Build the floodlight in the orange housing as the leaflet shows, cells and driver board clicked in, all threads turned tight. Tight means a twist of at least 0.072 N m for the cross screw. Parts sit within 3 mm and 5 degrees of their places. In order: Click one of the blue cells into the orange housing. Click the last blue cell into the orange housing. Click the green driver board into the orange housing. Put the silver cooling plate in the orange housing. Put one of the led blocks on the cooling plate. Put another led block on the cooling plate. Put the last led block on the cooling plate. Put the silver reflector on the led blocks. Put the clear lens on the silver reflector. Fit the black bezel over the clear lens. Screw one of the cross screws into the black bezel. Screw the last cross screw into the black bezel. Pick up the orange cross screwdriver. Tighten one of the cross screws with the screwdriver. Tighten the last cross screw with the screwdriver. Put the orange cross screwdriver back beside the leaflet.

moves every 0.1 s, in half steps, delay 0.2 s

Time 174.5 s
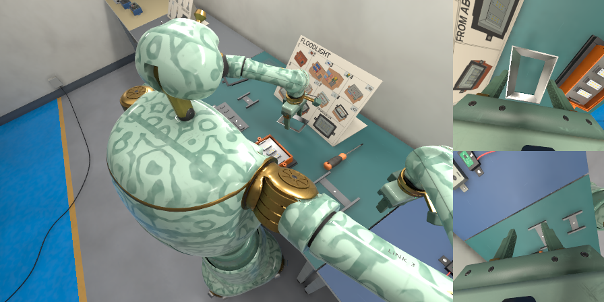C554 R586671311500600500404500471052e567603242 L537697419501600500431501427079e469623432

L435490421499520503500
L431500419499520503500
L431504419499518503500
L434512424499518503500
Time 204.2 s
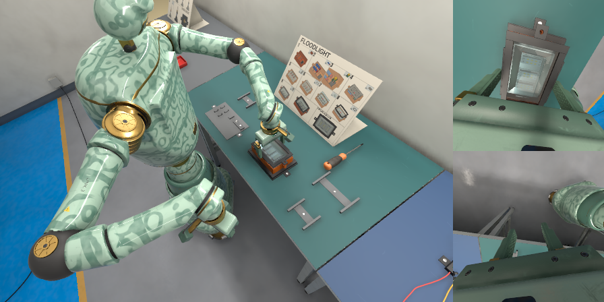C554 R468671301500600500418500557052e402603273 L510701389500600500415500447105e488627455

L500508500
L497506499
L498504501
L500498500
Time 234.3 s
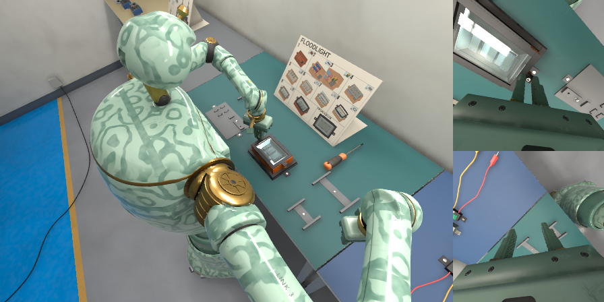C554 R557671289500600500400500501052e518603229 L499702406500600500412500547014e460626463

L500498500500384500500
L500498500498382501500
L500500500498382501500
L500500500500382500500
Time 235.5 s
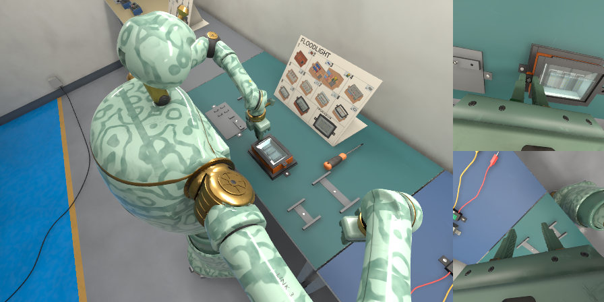C554 R557671289500600500400500501052e518603229 L499702406500600500559500419014e462620462

L500500500500432500500
L500498500500476500500
hold
hold
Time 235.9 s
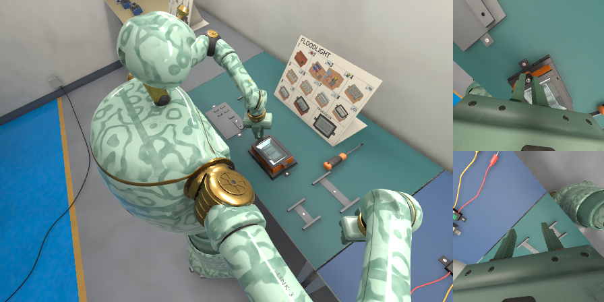C554 R557671289500600500400500501052e518603229 L499702406500600500597500477014e463618462

L498500501500552500493
L498500501502602499500
L498500501503616501500
L498500501501616502500
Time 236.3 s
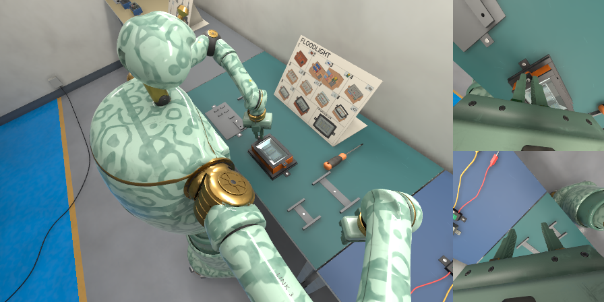C554 R557671289500600500400500501052e518603229 L499702406500600499594500467008e462619462

L498500501501618502497
L498500501501618502500
L498500501501620502500
L498500501502618499500
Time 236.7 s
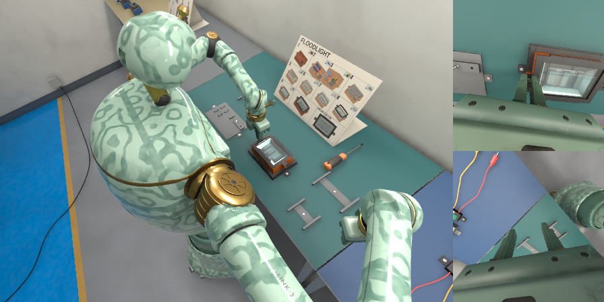C554 R557671289500600500400500501052e518603229 L499702406500600500534500406008e462620463

L496500502502618499500
L496500502503618501500
L497500504503618501500
L497500504501618502500
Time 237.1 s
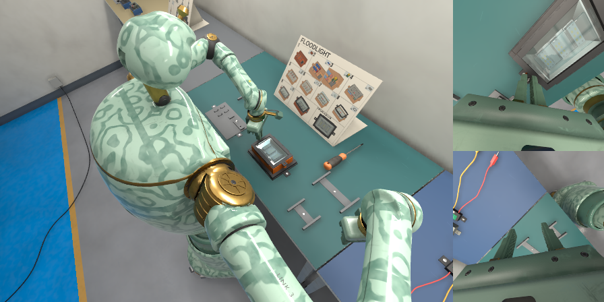C554 R557671289500600500400500501052e518603229 L499702406501600499447500415008e461622463

L497500504501618502500
L497500504503618501500
L499500503502618499500
L499500503502616499500
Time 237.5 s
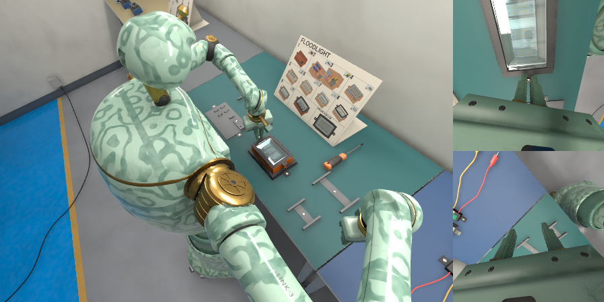C554 R557671289500600500400500501052e518603229 L499702406500600499401500489008e460624463

L500500504502618499500
L500500504503618501500e494516501
L500500504503616501500
L501500502502618499500
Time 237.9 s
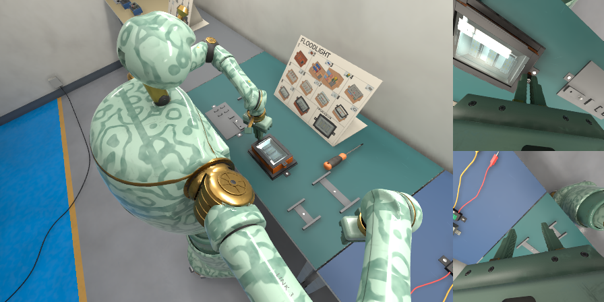C554 R557671289500600500400500501052e518603229 L499702406500600499430501571008e459626463

L501500502502618499500
L501500502500616500500
L501500502500616500500
L501500502500618500500
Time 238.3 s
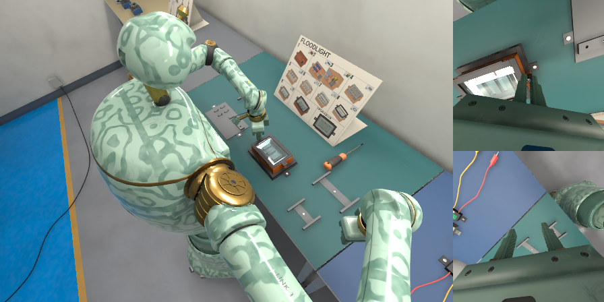C554 R557671289500600500400500501052e518603229 L499702406500600500512500599008e458629463

L500500500502618499500
L500500500502610499500
L500500500500568500500
L500500500500522500500
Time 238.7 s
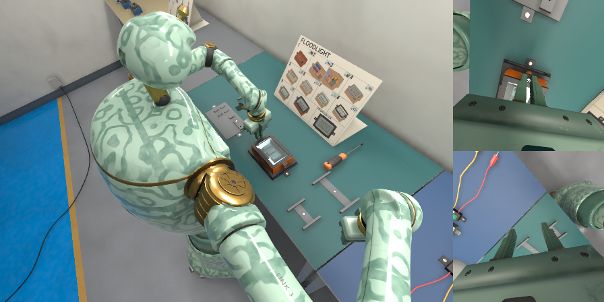C554 R557671289500600500400500501052e518603229 L499702406500600500585500553008e457631463

hold
L500500500500500500500
hold
hold
L500500500500450500506
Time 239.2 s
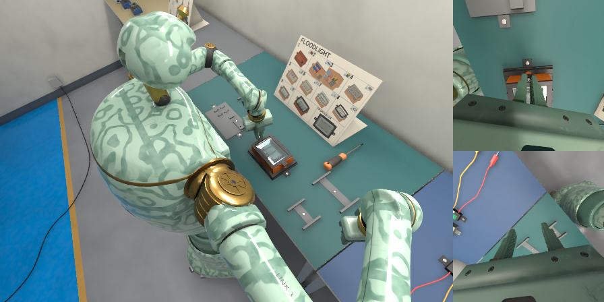C554 R557671289500600500400500501052e518603229 L499702406500600500597500525008e457631463

L500500500500400500500
L499498498500382500500
L499498498499382498500
L498498501499384498500
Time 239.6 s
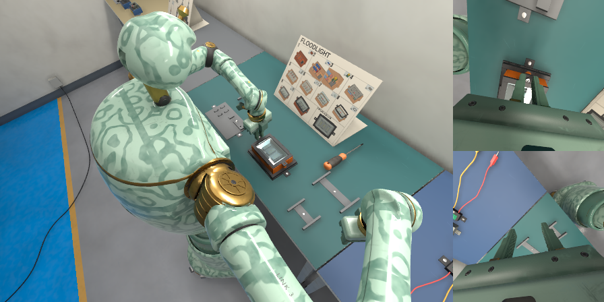C554 R557671289500600500400500501052e518603229 L499702406500600500574500567014e458630463

L498500501500384500500
L500500500500382500500
L500498500499382498500
L499498498499382498500
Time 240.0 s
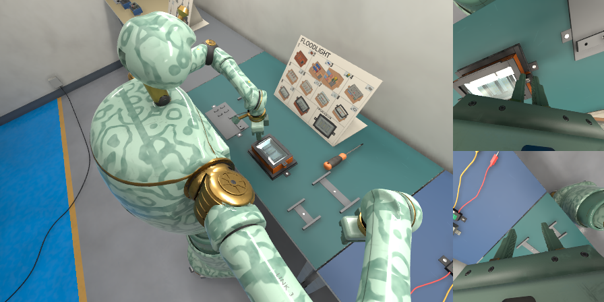C554 R557671289500600500400500501052e518603229 L499702406500600500494500600014e459628463

L499500498500384500500
L500500500500382500500
L500498500500380500500
L498500501497382499500
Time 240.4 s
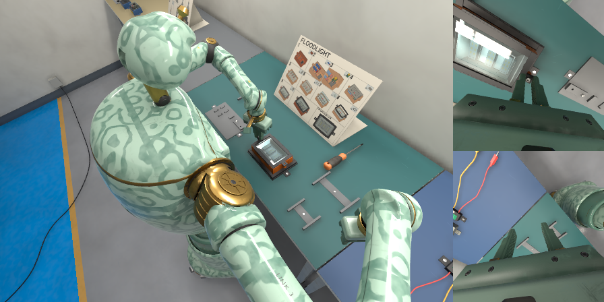C554 R557671289500600500400500501052e518603229 L499702406500600500418500557014e460626463

L498500501499384498500
L500498500500382500500
L500498500500382500500
L500500500500384500500
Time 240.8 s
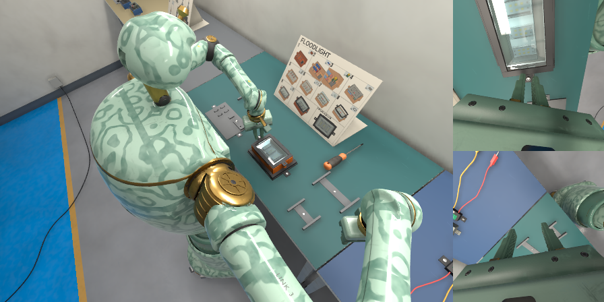C554 R557671289500600500400500501052e518603229 L499702406500600500402500482014e460624463

L500500500497382499500
L500498500497380499500e500498500
L497498499500382500500
L497500499500382500500
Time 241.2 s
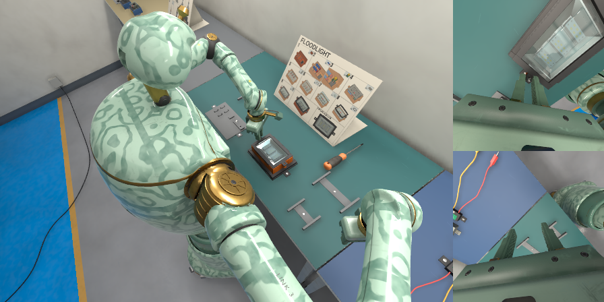C554 R557671289500600500400500501052e518603229 L499702406500600500463500407014e461622463

L500500500499382498500
L500498500499382498500
L500498500498384501500
L500500500498384501500
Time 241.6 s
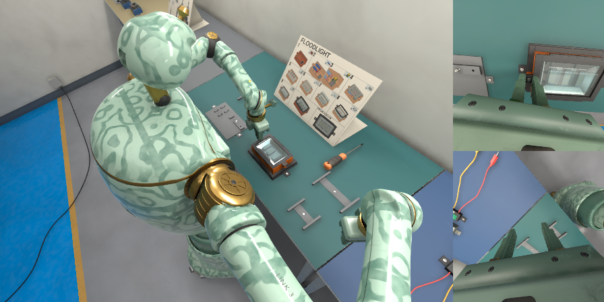C554 R557671289500600500400500501052e518603229 L499702406500600500550500413014e462620463

L500500500499390498500
L499498498499432498500
L497498499500478500500
L498500501
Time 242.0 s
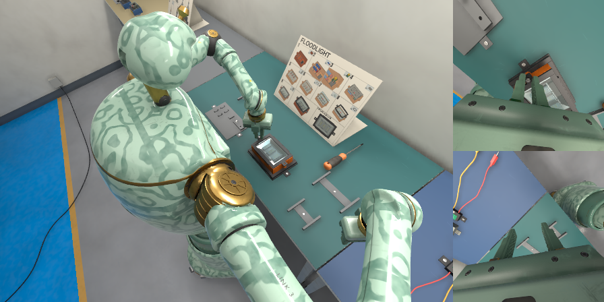C554 R557671289500600500400500501052e518603229 L499702406500600500597500477014e463618462

L500500500500500500500
L500500500500508500493
L500500500500550500500
L500500500500596500500
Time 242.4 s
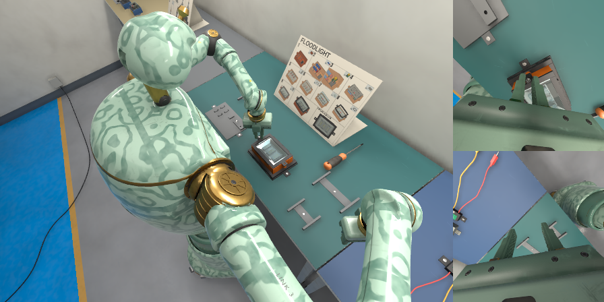C554 R557671289500600500400500501052e518603229 L499702406500600500598500481014e463618462

L500500500500614500500
L498500501503616501497
L498500501503616501504
L498500501501620502500
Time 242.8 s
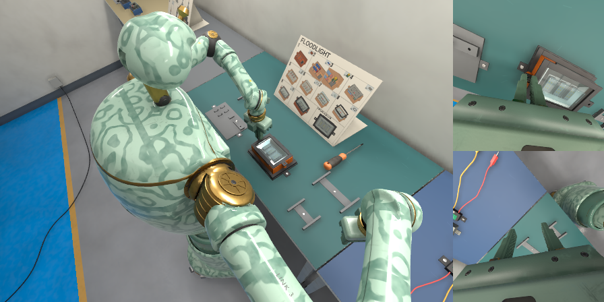C554 R557671289500600500400500501052e518603229 L499702406500600500570500429008e462619463

L498500501501618502500
L498500501500618500500
L498500501500618500500
L498500501503620501500
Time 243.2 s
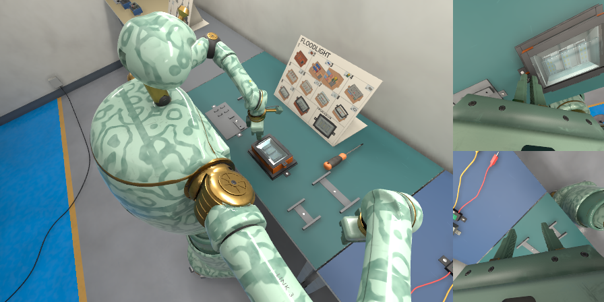C554 R557671289500600500400500501052e518603229 L499702406500600500478500402008e462621463

L497500504503618501500
L497500504502618499500
L499500503502618499500
L499500503503618501500e496514500
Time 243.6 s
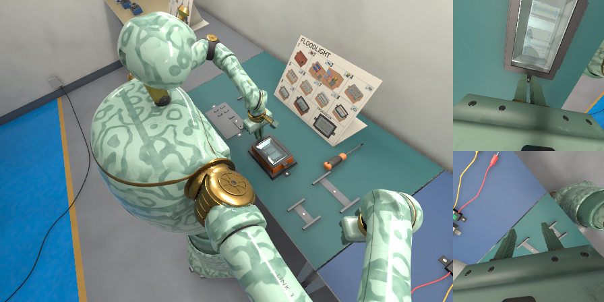C554 R557671289500600500400500501052e518603229 L499702406500600499410500456008e461623463

L499500503503618501500
L499500503500618500500
L499500503500620500500
L499500503502618499500
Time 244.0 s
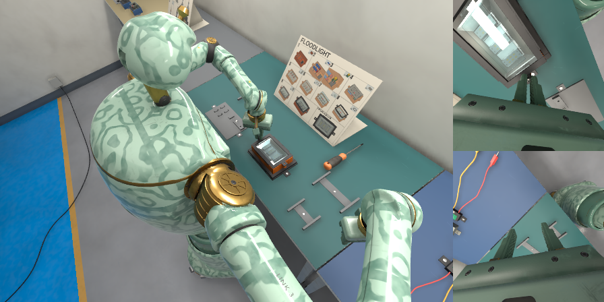C554 R557671289500600500400500501052e518603229 L499702406500600500410500543008e460626463

L499500503502616499500
L501500502502618499500
L501500502502618499500
L501500502500618500500
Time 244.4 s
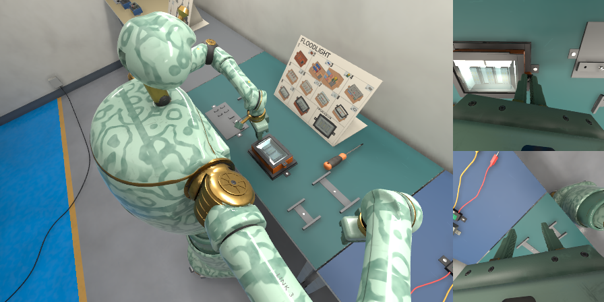C554 R557671289500600500400500501052e518603229 L499702406500600500477500597008e459628463

L501500502501618502500
L501500502502618499500
L500500500500616500500
L500500500500608500500
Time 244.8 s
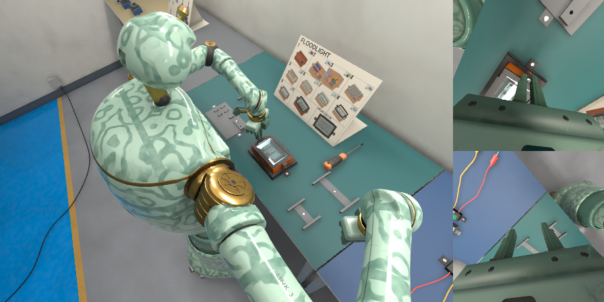C554 R557671289500600500400500501052e518603229 L499702406499600500563500578008e458629463

L500500500500568500500
L500500500500524500500
hold
hold
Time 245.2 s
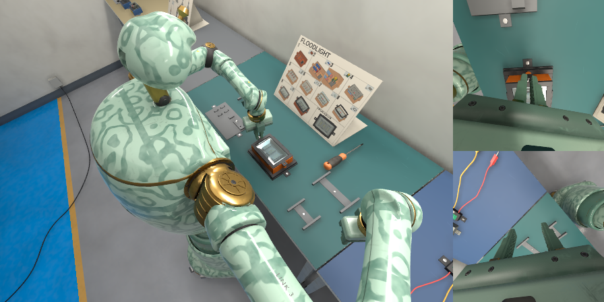C554 R557671289500600500400500501052e518603229 L499702406500600500597500526008e457631463

L500500500500500500512
hold
hold
hold
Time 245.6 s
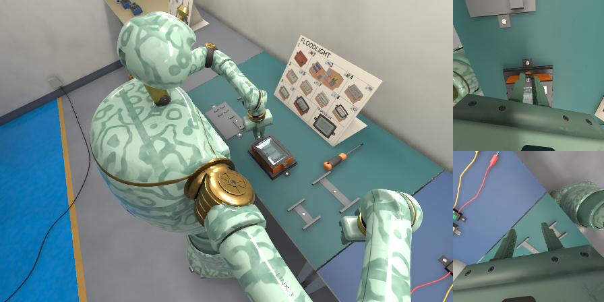C554 R557671289500600500400500501052e518603229 L499702406500600500597500525020e457631463

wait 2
L496476505500492500500
L491456512500482500500
L478464530500456500500
L464482547500428500500
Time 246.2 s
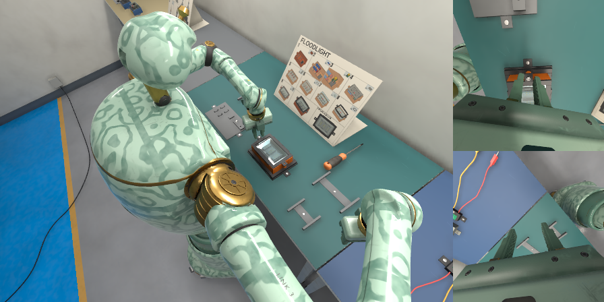C554 R557671289500600500400500501052e518603229 L499698407500600500596500529020e457630464

L458494557500416500500
L457498559500414500500
L458500557500414500500
L458500557500414500500
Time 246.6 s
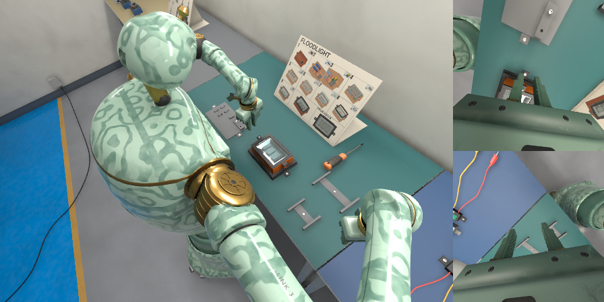C554 R557671289500600500400500501052e518603229 L492695416500600500573500568020e447624470

L457500559500414500500
L459500558500414500500
L458502557500414500500
L459510554500418500500
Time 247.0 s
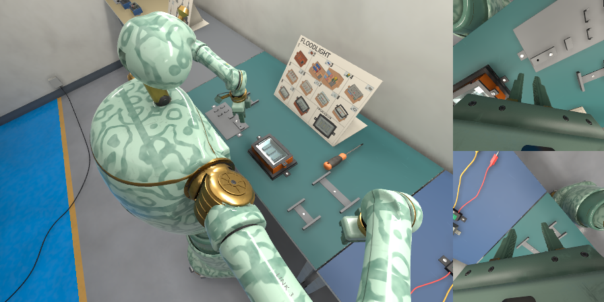C554 R557671289500600500400500501052e518603229 L482695430500600500508500600020e432621476

L466532546500432500500
L477552533501452502500
L489556517501476502500
L497548506500492500500
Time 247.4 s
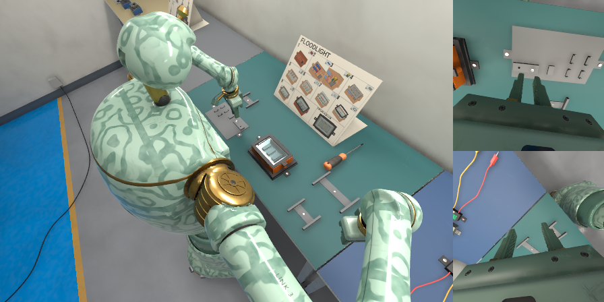C554 R557671289500600500400500501052e518603229 L474700441500600500454500589020e417621477

L498526501
hold
hold
L500500500
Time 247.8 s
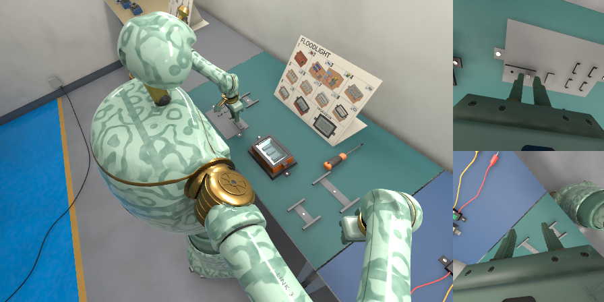C554 R557671289500600500400500501052e518603229 L473708442500600500447500585020e416625477

L500502500
L502512499
L502522499
L500518500
L500506500
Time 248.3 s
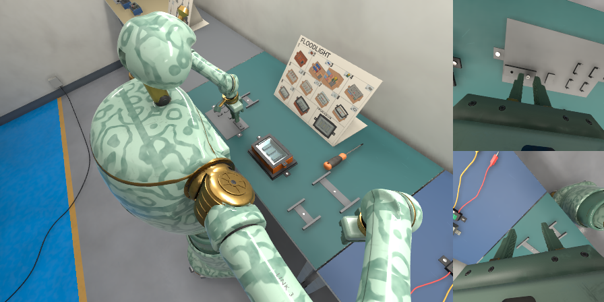C554 R557671289500600500400500501052e518603229 L473709442500600500447500585020e417625477

hold
L499498498500500500486
hold
hold
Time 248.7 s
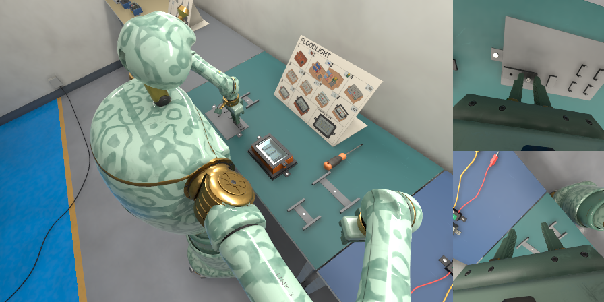C554 R557671289500600500400500501052e518603229 L473712442500600500448500585020e417627476

hold
hold
L500500500500498500497
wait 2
L500474500
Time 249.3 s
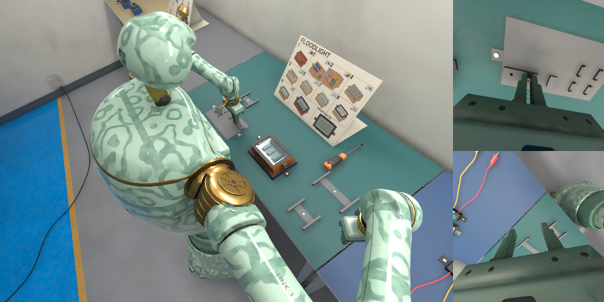C554 R557671289500600500400500501052e518603229 L473712442500600500447500585008e417626476

L501448497500496500500
L507426487500482500500
L515418474500462500500
L526436459500438500500
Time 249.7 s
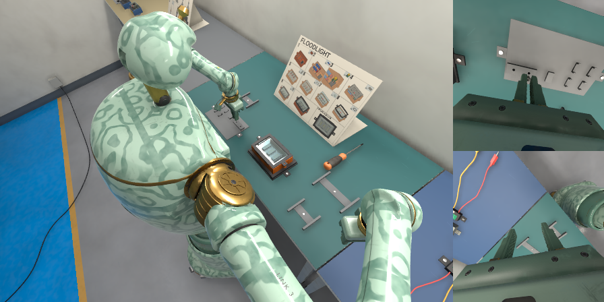C554 R557671289500600500400500501052e518603229 L474704441500600500444500583008e416624477

L535462447500422500500e565480499
L538482443498414501500
L538494443498412501500
L536500444498414501500
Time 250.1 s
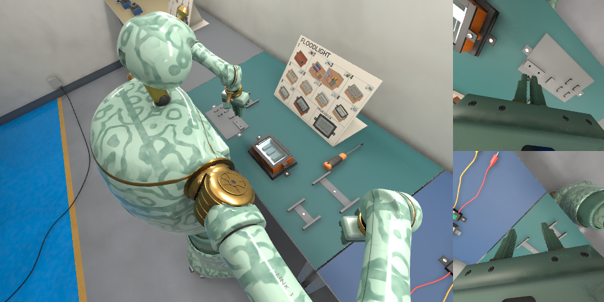C554 R557671289500600500400500501052e518603229 L479693434500600500416500554008e424619477

L538500443500414500500
L538498443499412498500
L536498444499412498500
L536498444500412500500
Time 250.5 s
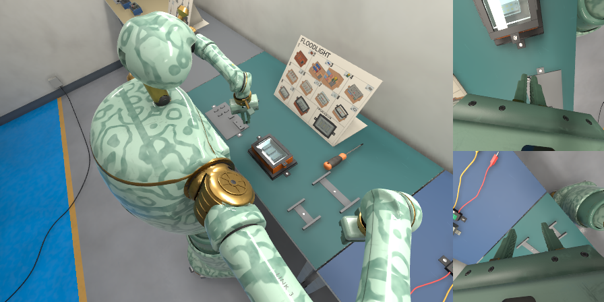C554 R557671289500600500400500501052e518603229 L488692420500600500401500483008e441618474

L538498443500412500500
L538498443499412498500
L536500444499414498500
L536500444499414498500
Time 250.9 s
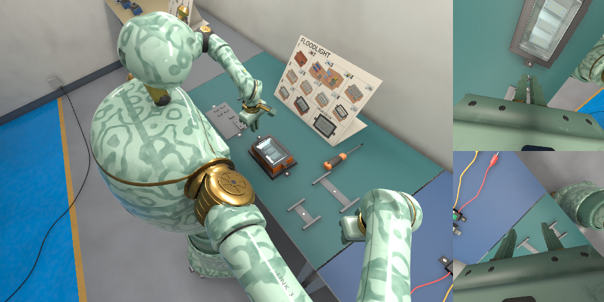C554 R557671289500600500400500501052e518603229 L496692408500600501433500426008e457616466

L536498444497414499500
L536498444497414499500
L536498444499414498500
L536498444499412498500
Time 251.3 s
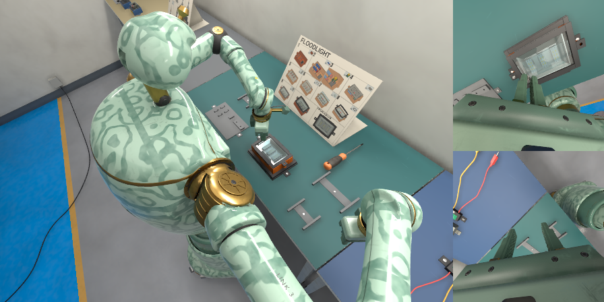C554 R557671289500600500400500501052e518603229 L505692396499600500493500400008e470614457

L536498444499412498500
L538498443499412498500e539492442
L536498444497414499500e535494443
L534500445499418498500e531492443
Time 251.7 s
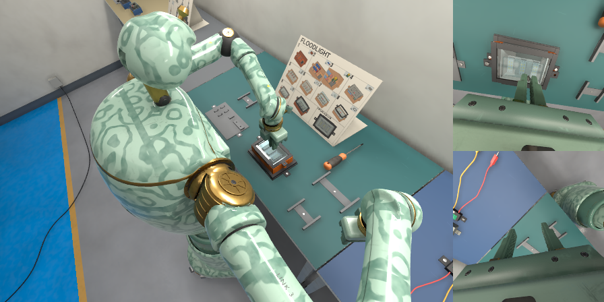C554 R557671289500600500400500501052e518603229 L513692383500600501557501418008e481610444

L533504451499422498500
L522518465499444498500
L513530482499468498500
L505522493
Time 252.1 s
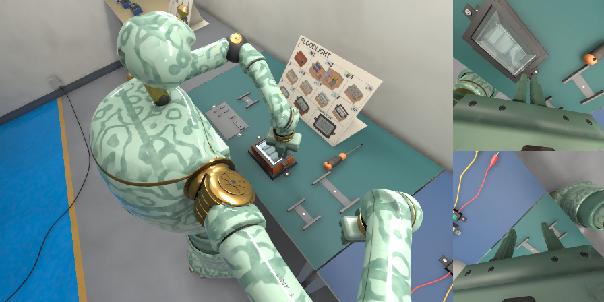C554 R557671289500600500400500501052e518603229 L520693372499600500593501464008e488609431

L499508498
hold
hold
L500500500
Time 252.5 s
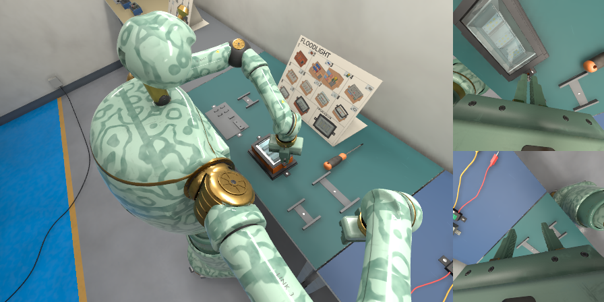C554 R557671289500600500400500501052e518603229 L521697371500600500596500473008e489611428

L499504503
L499508503
L499510503
L498510501
L498508501
